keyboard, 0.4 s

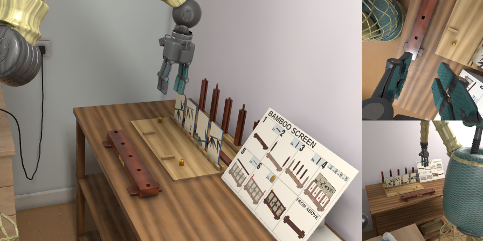R 19 507 1301, -11 99 -8, 88 13 45, 46. Base. Camera 849, 4 43 90, 99 -10 0

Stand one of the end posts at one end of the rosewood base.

> d7 f29 w48 k4 q3 j4
